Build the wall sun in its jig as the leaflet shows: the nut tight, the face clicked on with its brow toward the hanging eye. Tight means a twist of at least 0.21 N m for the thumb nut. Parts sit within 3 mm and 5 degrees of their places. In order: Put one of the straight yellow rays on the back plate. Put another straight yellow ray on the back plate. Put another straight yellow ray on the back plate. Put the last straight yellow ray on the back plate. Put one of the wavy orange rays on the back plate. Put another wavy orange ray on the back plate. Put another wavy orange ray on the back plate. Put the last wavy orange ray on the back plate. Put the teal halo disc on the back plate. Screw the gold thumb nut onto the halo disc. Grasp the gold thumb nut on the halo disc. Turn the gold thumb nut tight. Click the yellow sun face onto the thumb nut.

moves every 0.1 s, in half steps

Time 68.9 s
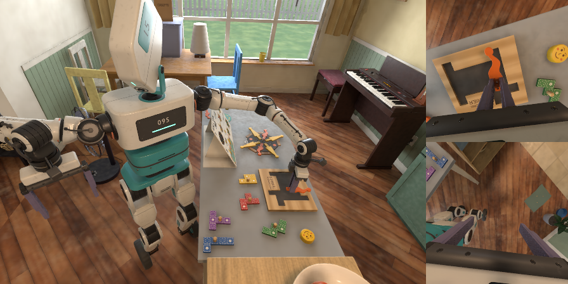C539 R397655360500600500419500441128e328600388 L604717434501600499487499401016e569639497

L496502627500508502500
L496502627502508501500
L496500627502510501500
L495500625500510502500
L497500624500508502500
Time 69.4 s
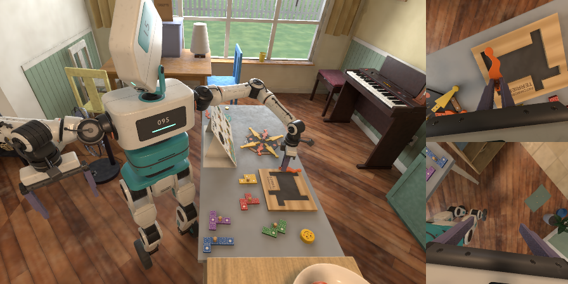C539 R397655360500600500419500441128e328600388 L603718469500600499479499402016e561631525

L497500624500508500500
L495500625500508500500
L496500627502508501500e454466555
L497500624502508501500e452472549
L497500624500510500500
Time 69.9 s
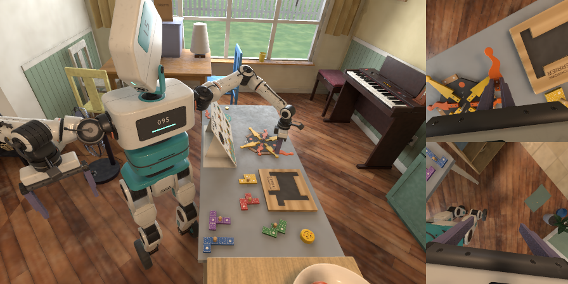C539 R397655360500600500419500441128e328600388 L603718504500600499471499404016e548620542

L495500625502510500500
L496502620502508500500
L498506612500508500500
L498522585500506500500
L497540556502504500500
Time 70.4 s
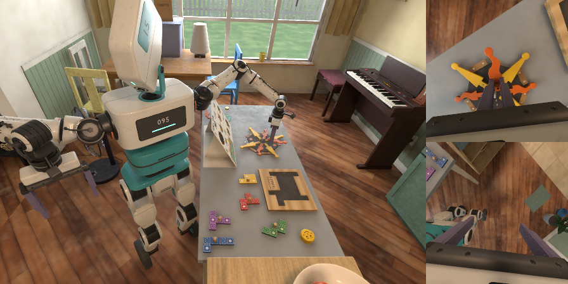C539 R397655360500600500419500441128e328600388 L602721533500600499464499407016e539615549

L500540527
L502530508
L500516502
hold
hold
hold
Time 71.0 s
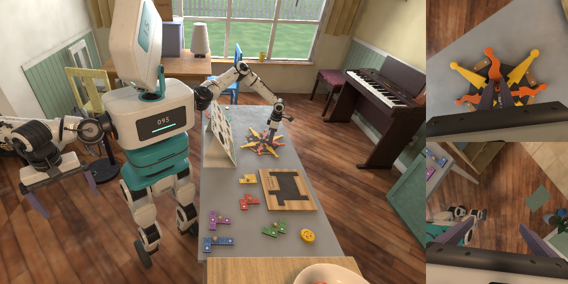C539 R397655360500600500419500441128e328600388 L602727535500600500463500407016e541617548

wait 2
L500504498
L501506498
L501510498
L500512498
L500510500
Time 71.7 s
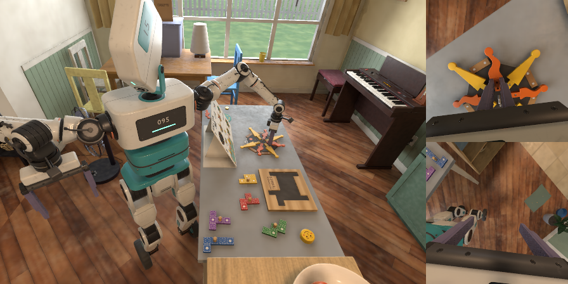C539 R397655360500600500419500441128e328600388 L602729535500600500463500407016e542618547

L500508500
hold
hold
L500500500500500500510
L500500500500500500505
hold
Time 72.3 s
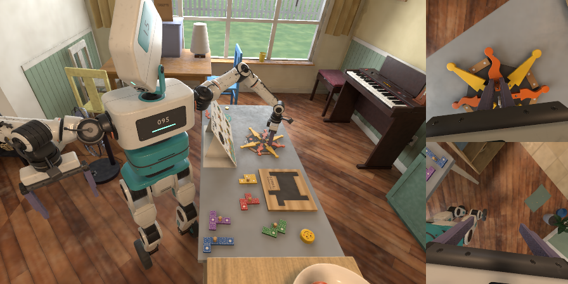C539 R397655360500600500419500441128e328600388 L602730535500600500463500407024e542618547

hold
hold
hold
L500498500
L500486500
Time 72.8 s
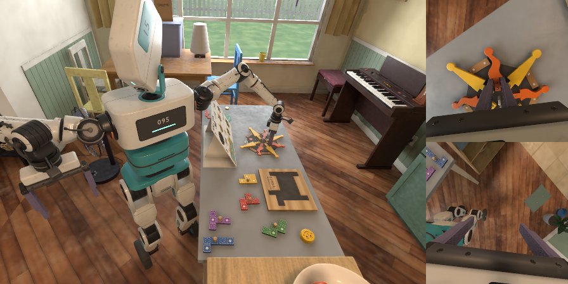C539 R397655360500600500419500441128e328600388 L602730535500600500463500407021e542618547

L499470502500496500500
L490450509500480500500e470482520
L480440517500462500500e457478527
L467454526498440500500e458472523
L459478535498424500500e461470518
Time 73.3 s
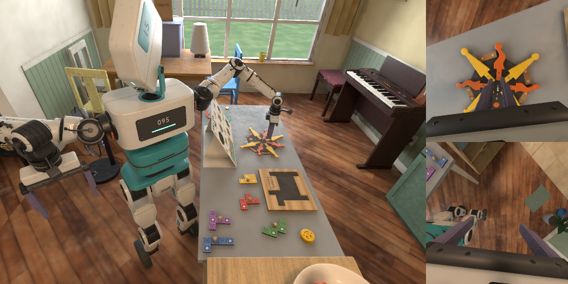C539 R397655360500600500419500441128e328600388 L598718539500600500492500400021e534612552

L458492537500416500500
L458498537500414500500
L454500538499414502500
L456500538499414502500
L457502535500416500500
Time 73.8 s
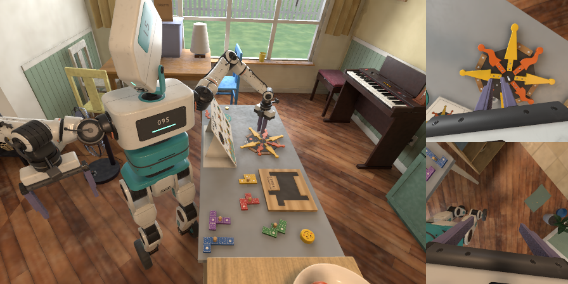C539 R397655360500600500419500441128e328600388 L585717549500600500568500426021e525605554

L461502534500420500500
L469504526500440500500
L481506517500464500500
L490504509500482502500
hold
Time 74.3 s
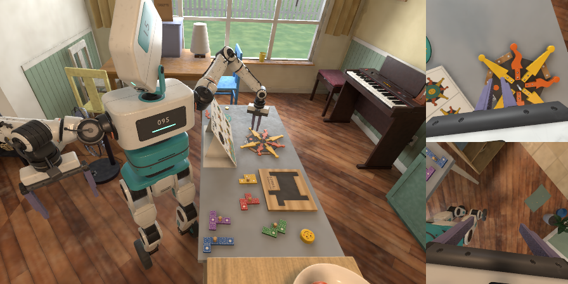C539 R397655360500600500419500441128e328600388 L578718556500600500594500467021e522601555

hold
hold
hold
B498500504
B491500515
B482500530
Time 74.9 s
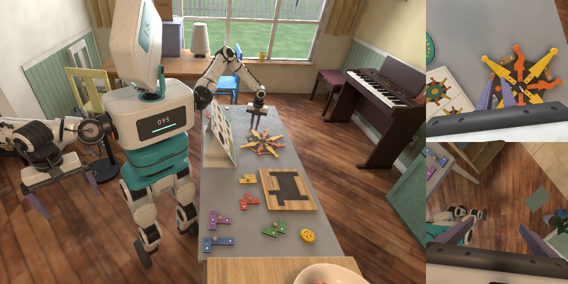C539 R398655360500600500420500440128e329600387 L576718559500600500595501469021e519601557

L497500505 B473499545
R500498502 B466498557
L499500502 B461498564
L498500500 B460498567
B461497567
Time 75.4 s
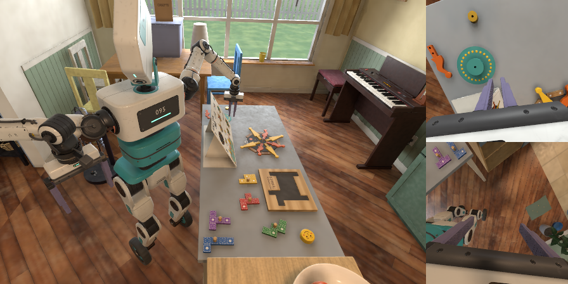C539 R409655368500600500435500424128e336600379 L538718602500600500599500490021e484601587

B463497562
B468498553
B476499542
R502502500 L504500499500500500500 B485500528
B494500512
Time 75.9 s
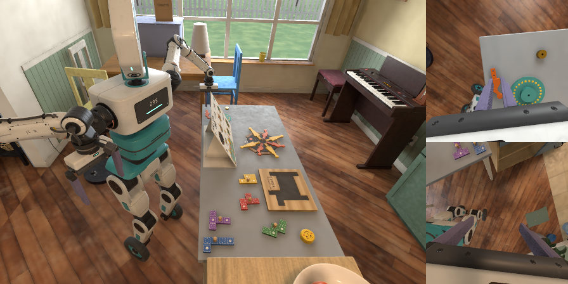C539 R416655377500600500451500413128e342600374 L500718630500600499600500509021e449601606

R500500498 L503500497
R500500498
hold
hold
L495512503500500500509
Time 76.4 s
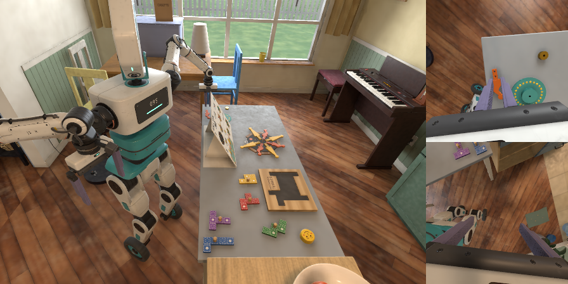C539 R416655376500600500451500413128e342600374 L500718630500600500600500509021e449601606

L491526504
L493546504
L497558503
L500550500
L500532500
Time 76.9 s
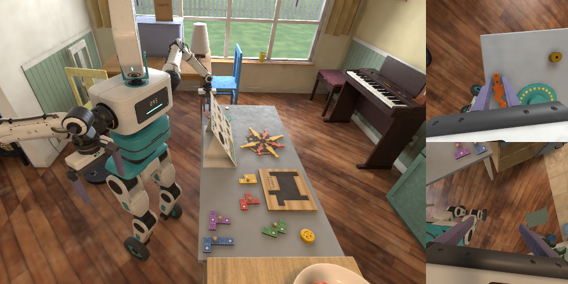C539 R416655377500600500451500413128e342600374 L498730631500600499600500509030e453607608

L500516500
hold
hold
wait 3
L501500498
hold
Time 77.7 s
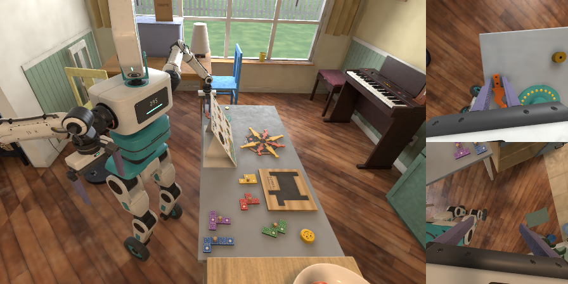C539 R416655377500600500451500413128e342600374 L498732631500600500600500509030e454608608

hold
hold
L500500500500498500470
hold
hold
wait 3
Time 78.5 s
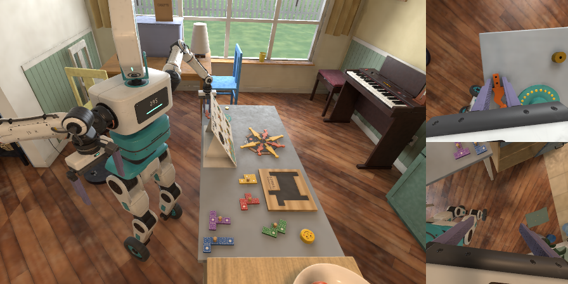C539 R416655377500600500451500413128e342600374 L498732630500600500600500510030e454608608

hold
hold
hold
hold
L500492500
L502476500500502500500
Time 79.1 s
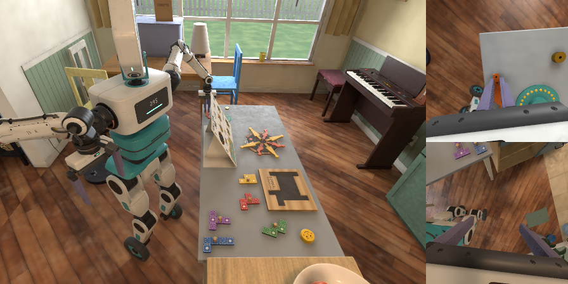C539 R416655377500600500451500413128e342600374 L499731630500600500600500510016e454608608

L515456503500508500500
L538436503500516500500
L567440504500526500500
L596464505498538500500
L616486503500544500500
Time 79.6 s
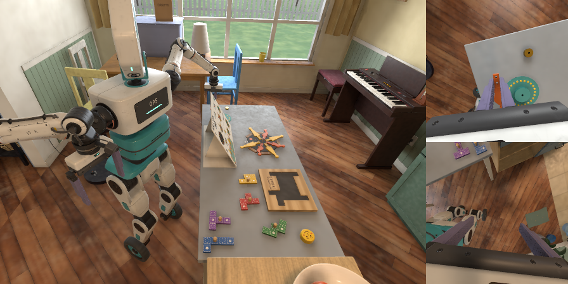C539 R416655376500600500451500413128e342600374 L513718632500600499599500489016e457607607

L623498497500548500500
L623500489502548500500
L623500482501548498500
L621500473501550498500
L618500459501548498500
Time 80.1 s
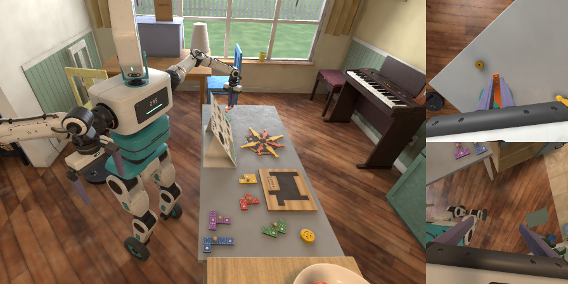C539 R416655377500600500451500413128e342600374 L547717627500600499583500445016e482622604

L610500446501548498500
L601500432502548500500
L591500418502548500500
L578500407501548498500
L563500396501550498500
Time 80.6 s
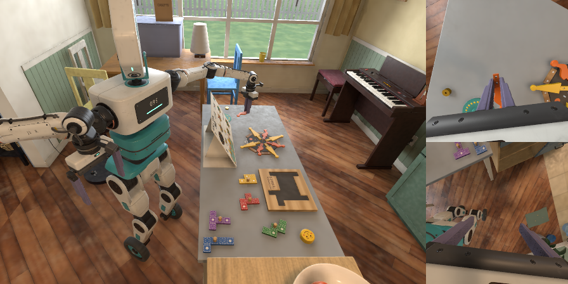C539 R416655377500600500451500413128e342600374 L574717607500600500550500413016e502634590

L549498389500550498500
L535498382500548500500e524500473
L522500379500548500500e520498479
L511500378498548500500e514500482
L503500376498548500500
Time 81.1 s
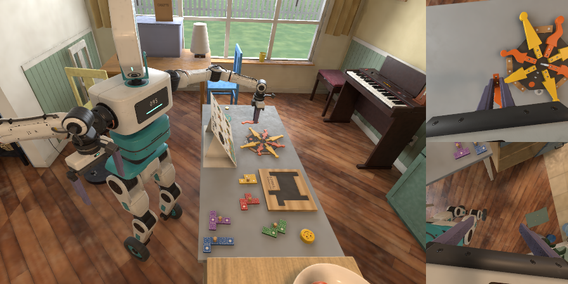C539 R416655377500600500451500413128e342600374 L582717574500600500504500400016e509635583

L495500380498548500500
L490502383498546500500
L489514404500538500500
L490534433500526500500
L494542460498514500500
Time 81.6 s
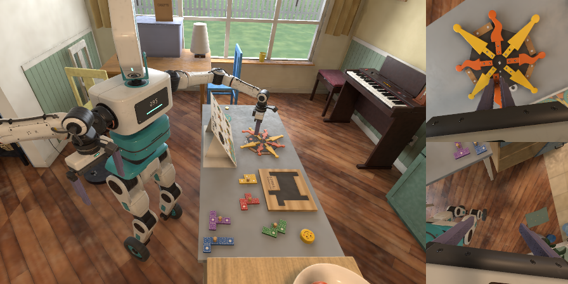C539 R416655376500600500451500413128e342600374 L580721546500600500466500406016e513638577

L498536484498506500500
L499522496
L499510502
hold
hold
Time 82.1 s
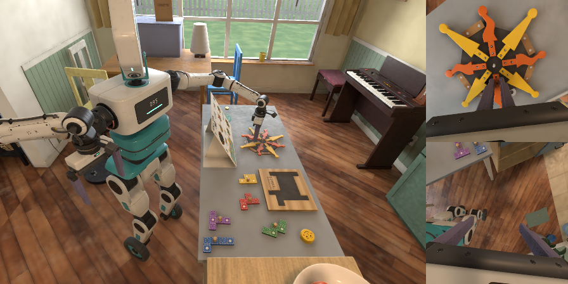C539 R416655377500600500451500413128e342600374 L580726544500600499463499407016e514640576

hold
L502504500
L502508501
L500512500
L500512500
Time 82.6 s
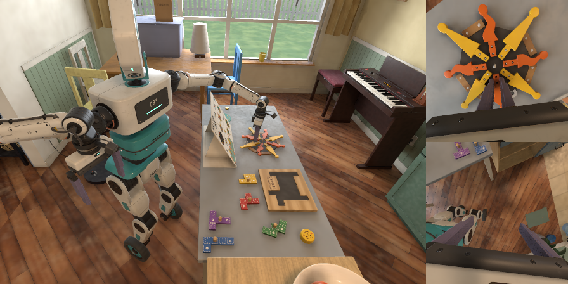C539 R416655377500600500451500413128e342600374 L580729544500600499463499407016e514641575

L500512500502498500500
L500508500
L500504500500500500500
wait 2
L500502500500500500510
L500502500500500500505
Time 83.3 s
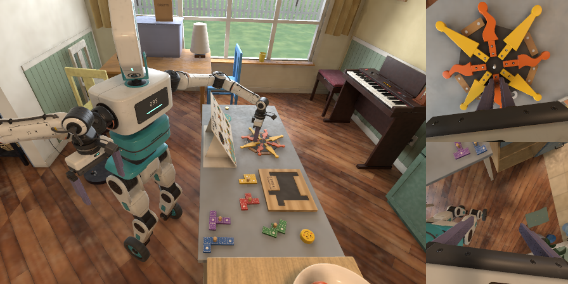C539 R416655377500600500451500413128e342600374 L580730544500600500464500407016e514642574

hold
hold
hold
hold
L500490502
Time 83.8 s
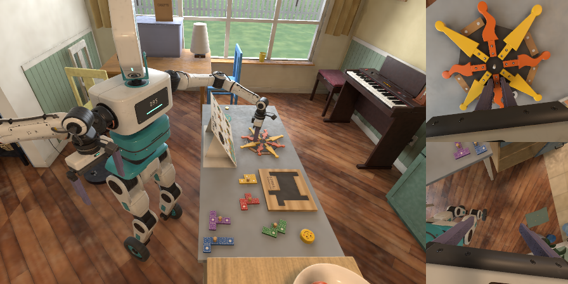C539 R416655377500600500451500413128e342600374 L580730544500600500464500407021e514642574

L499472502
L489452513500496500500
L471438534500488500500
L453446561500480500500
L434472586500472500500
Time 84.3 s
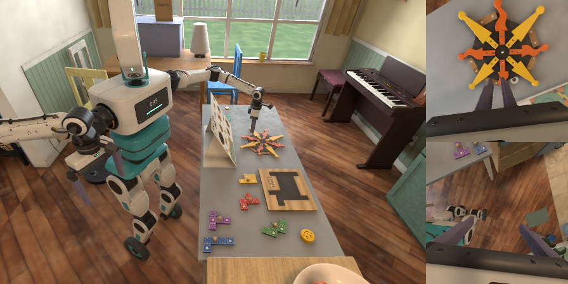C539 R416655376500600500451500413128e342600374 L572717554501600500475500403021e507636585

L423492599499466502500
L420498602499464502500
L418500602499464502500
L418500602500464502500
L420500604500464502500e415462539
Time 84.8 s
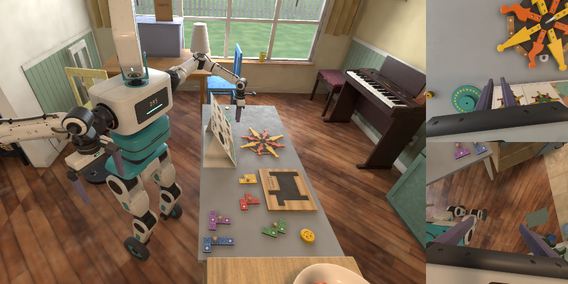C539 R416655377500600500451500413128e342600374 L550717583500600500510500400021e484624602

L418500604500466500500
L421504599498466500500
L425510597500468502500
L439518579500474502500
L457526554500482502500
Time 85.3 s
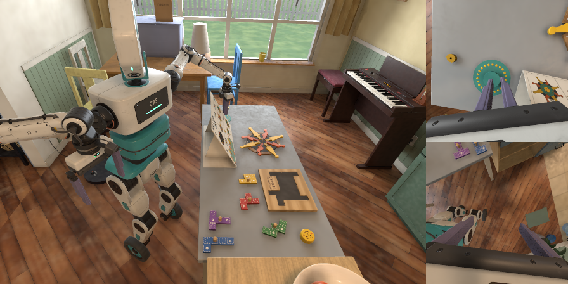C539 R416655377500600500451500413128e342600374 L530720608500600500538500408021e465615608

L477522530500490500500
L493510512500496500500
hold
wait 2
L500500500500500500540
L500500500500500500540
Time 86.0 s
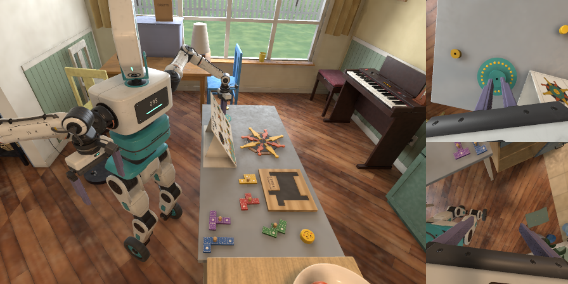C539 R416655377500600500451500413128e342600374 L528722610500600500541500409021e464615608

L500500500500500500540
L500500500500500500540
L500500500500500500531
hold
hold
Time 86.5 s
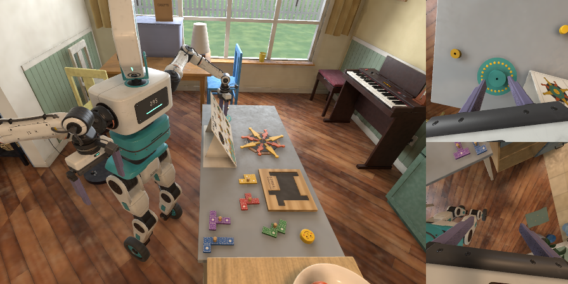C539 R416655377500600500451500413128e342600374 L528722610500600500541500409061e464615608

hold
hold
hold
L500504500
L500512498
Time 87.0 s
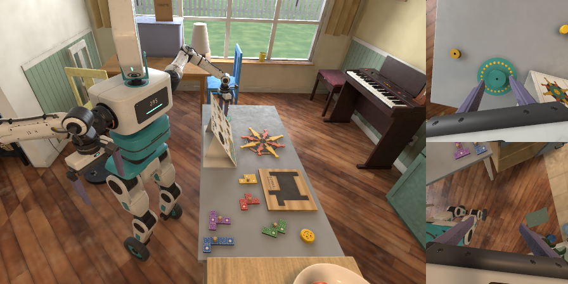C539 R416655377500600500451500413128e342600374 L528722610500600500541499409068e464615608

L500522498
L500534500
L500536500
L500528500
L500516500
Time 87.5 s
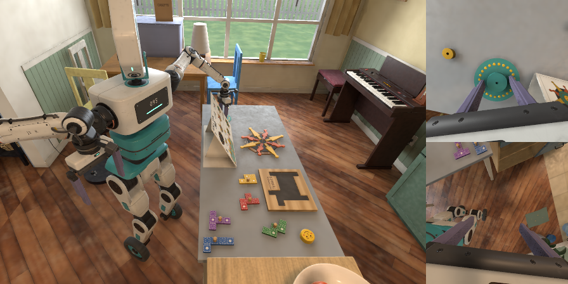C539 R416655377500600500451500413128e342600374 L528730610500600499541500409068e468617608

L500506498502500500500
hold
hold
hold
L500500502500500500460
L500500502500500500460
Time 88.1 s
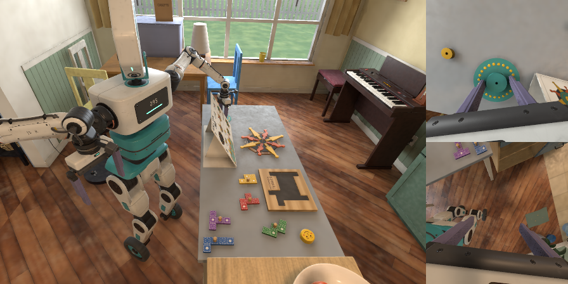C539 R416655377500600500451500413128e342600374 L528731610500600500541500409068e469617608

L500500500500500500460
L500500498500500500460
L500500498500500500490
L500500500500500500490
L502490500500500500490
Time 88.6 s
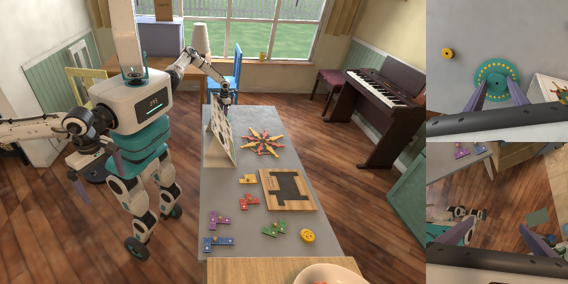C539 R416655377500600500451500413128e342600374 L528731610500600500541500409054e469617608

L502476500e486500503
L513456495
L534436486500498500500
L559438473
L583460461500496500500
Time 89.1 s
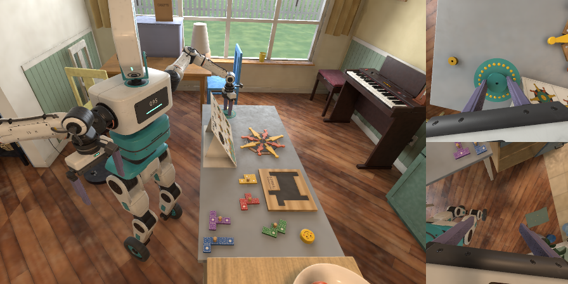C539 R416655377500600500451500413128e342600374 L538717606500600500542500409054e469617608

L598482447
L602494438500496500500
L600498428500496498500
L595498423500496498500
L587498417500496498500
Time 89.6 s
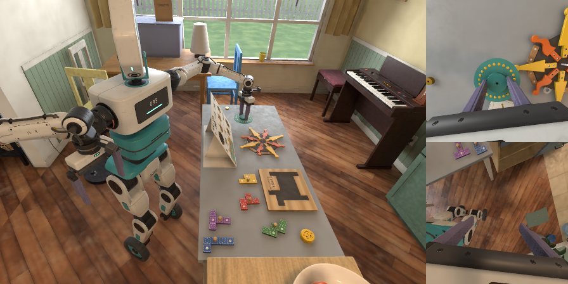C539 R416655377500600500451500413128e342600374 L565716587499600500546500411054e492628598

L581500410500496498500
L574500406501496498500
L566498399502496500500e568520432
L559498395500496500500e563514427
L554496392500496498500e554510427
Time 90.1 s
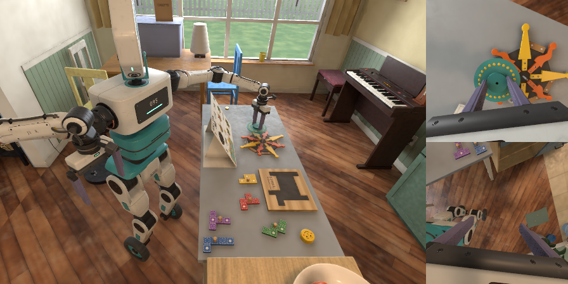C539 R416655376500600500451500413128e342600374 L584716559499600500550500413054e511636580

L543500397500496498500
L533500408
L520504431500498498500
L511512460
L504512483
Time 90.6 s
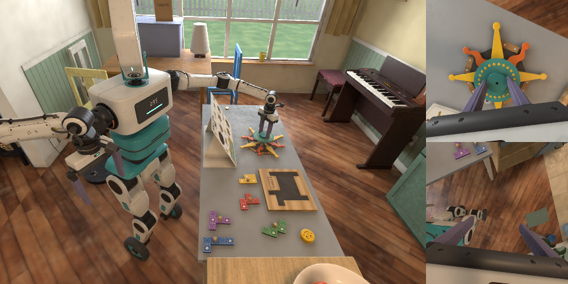C539 R416655376500600500451500413128e342600374 L591718540500600500552500414054e520638565

L501506494500500500500
hold
hold
L500502500
L502506501500502500500
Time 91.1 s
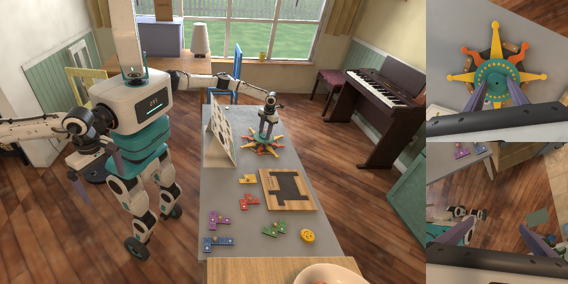C539 R416655377500600500451500413128e342600374 L591719539500600500552500414054e521639564

L502510500
L500514500
L498522500
L500526500
L500522500
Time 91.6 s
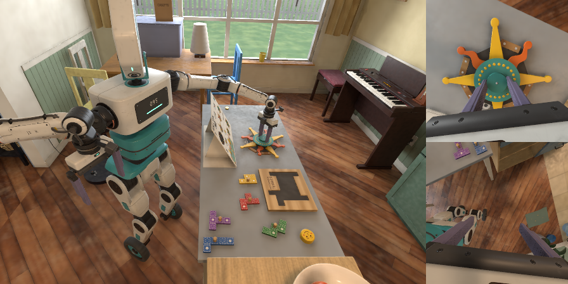C539 R416655377500600500451500413128e342600374 L591725539500600500551500414054e521641562

L500516500
L500508500
hold
hold
L500500500500500500514
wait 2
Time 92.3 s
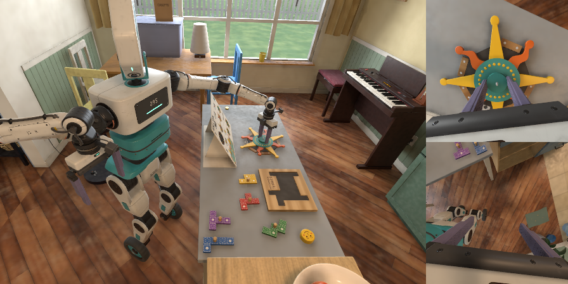C539 R416655377500600500451500413128e342600374 L591727539500600500551500414054e521642561

hold
hold
hold
L500492500
L500476500
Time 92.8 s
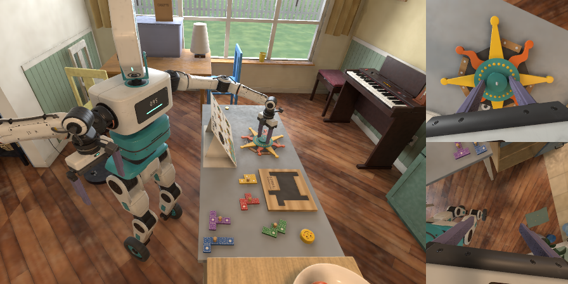C539 R416655377500600500451500413128e342600374 L591725539500600500551500414068e521642561

L496460509500496500500
L486452526500490500500
L474462554500480500500
L460482582498468500500
L450498601498460500500
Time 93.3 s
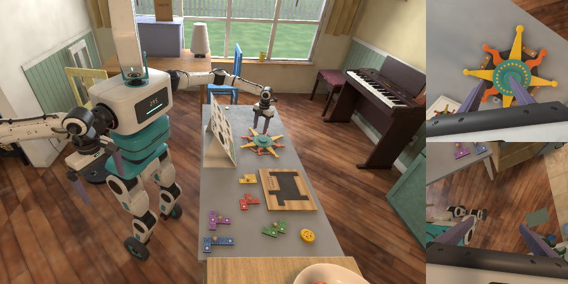C539 R416655376500600500451500413128e342600374 L584717554501600500567499426068e515637575

L446500608500458502500
L445500610500456502500
L445500610498456500500
L443500613498456500500
L443500613500456502500
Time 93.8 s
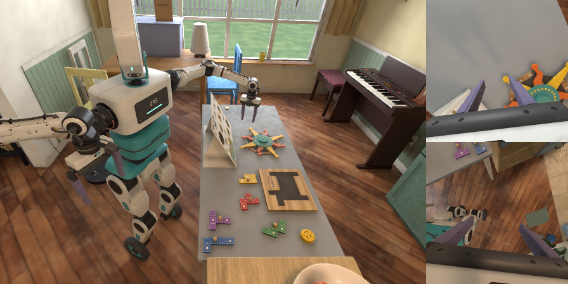C539 R416655377500600500451500413128e342600374 L568717585501600500592499460068e498631594

L445500610500456502500
L445500612500456500500
L444500615500456500500
L443500613500456500500e458484523
L445500610500456502500
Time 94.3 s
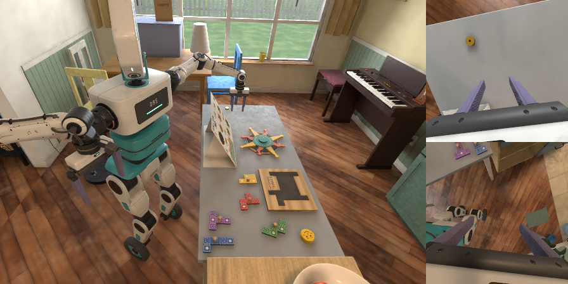C539 R416655377500600500451500413128e342601374 L553717617500600500600500502068e484624603

L445500610500456502500
L446504610500458500500
L449510603500460500500
L458518582500468500500
L472526554502478500500
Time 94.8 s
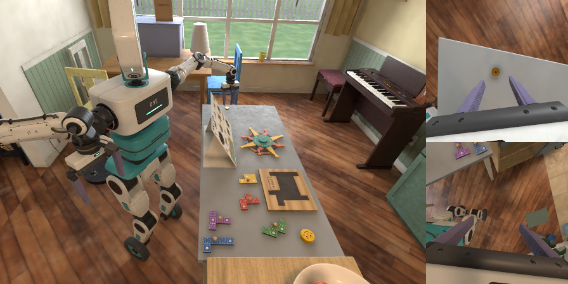C539 R416655377500600500451500413128e342601374 L540720643500600499593500538068e482624604

L485520530502488501500
L495510512
hold
L500500500
hold
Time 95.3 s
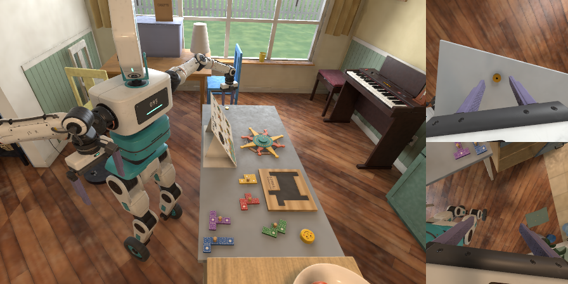C539 R416655377500600500451500413128e342601374 L538722646500600500591500541068e484626603

L500504500500498500472
L500514500500492500500
L500528500500492500500
L500540500
L500540500502498500500
